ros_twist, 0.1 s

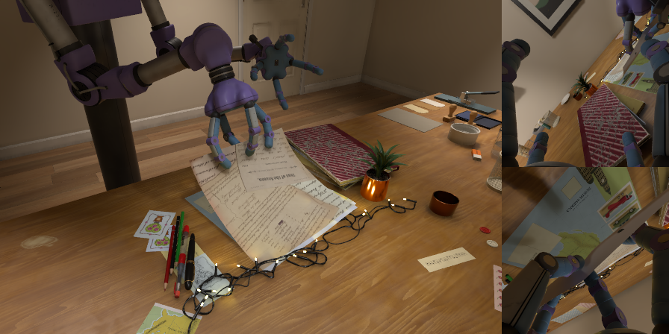R 655 -278 116, 42 -21 -88, 78 -41 47, 0, tips 0 -15 179, 73 0 179, 0 3 173, -72 0 179. L 677 65 223, 53 -85 -7, -85 -53 -2, 195, tips 0 110 179, 110 0 179, 0 -110 179, -110 0 179. Camera 864 -955 505, -24 82 -52, 96 29 2

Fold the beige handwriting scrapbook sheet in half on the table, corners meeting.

right_twist: {linear: {x: 0.042, y: -0.025, z: 0.205}, angular: {x: 0.20, y: 0.27, z: 0.00}}
right_gripper: {position: 0.000}
right_thumb: {thumb_x: 0.000, thumb_y: 0.000, thumb_z: 0.000}
right_index: {index_x: 0.000, index_y: 0.000, index_z: 0.000}
right_middle: {middle_x: 0.000, middle_y: 0.000, middle_z: 0.000}
right_ring: {ring_x: 0.000, ring_y: 0.000, ring_z: 0.000}
left_twist: {linear: {x: 0.000, y: 0.000, z: 0.000}, angular: {x: 0.00, y: 0.00, z: 0.00}}
left_gripper: {position: 0.195}
left_thumb: {thumb_x: 0.000, thumb_y: 0.000, thumb_z: 0.000}
left_index: {index_x: 0.000, index_y: 0.000, index_z: 0.000}
left_middle: {middle_x: 0.000, middle_y: 0.000, middle_z: 0.000}
left_ring: {ring_x: 0.000, ring_y: 0.000, ring_z: 0.000}
